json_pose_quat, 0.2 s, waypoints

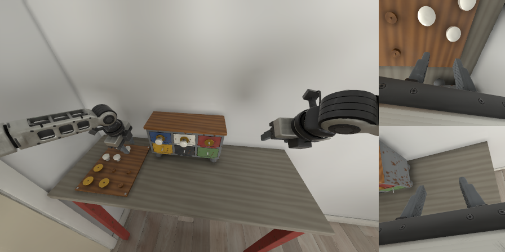R 471 -216 236, 56 2 -82, 5 -100 0, 62. L 487 357 82, 22 0 -98, 98 -1 22, 44. Base. Camera 125 14 527, 78 12 -62, 16 -99 0
{"right": {"position": [0.471, -0.216, 0.236], "rotation": [0.005, -0.955, -0.022, -0.296], "gripper": 0.062}, "left": {"position": [0.487, 0.357, 0.082], "rotation": [0.078, 0.706, 0.700, 0.077], "gripper": 0.044}, "base": [0.000, 0.000, 0.000]}

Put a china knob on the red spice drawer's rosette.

{"right": {"position": [0.471, -0.216, 0.235], "rotation": [0.008, -0.953, -0.021, -0.303]}, "left": {"position": [0.513, 0.397, 0.074], "rotation": [0.000, 0.631, 0.776, 0.002]}}
